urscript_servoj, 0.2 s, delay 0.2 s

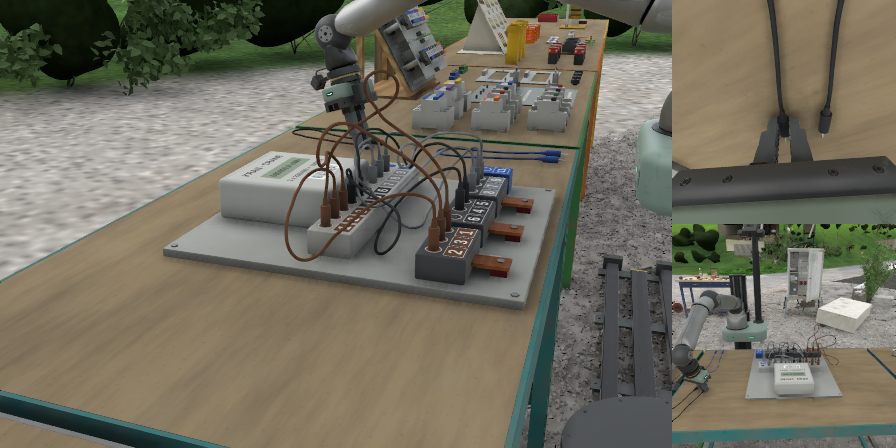R joints 9 67 6 53 0 80 16, 663 -42 816, -31 13 -94, -37 -93 0, 11. Torso joints 502. Base. Camera 195 1307 1170, 34 -87 -35, -93 -36 -1
servoj([0.1487, 1.1644, 0.1099, 0.9184, -0.0033, 1.3929, 0.2870])
rq_move(229)
set_torso([0.502])
set_base([0.000, 0.000, 0.0000])

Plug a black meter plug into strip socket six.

servoj([0.1281, 1.0222, 0.1102, 1.1884, 0.0656, 1.2420, 0.4396])
rq_move(254)
